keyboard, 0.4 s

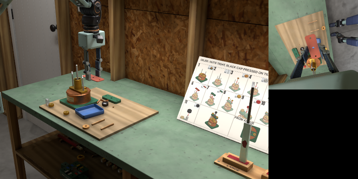R -177 434 1312, -1 100 0, -70 -1 -71, 41. Base. Camera 650, 0 36 93, 100 0 0

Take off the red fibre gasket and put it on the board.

> d29 f65 s49 x9
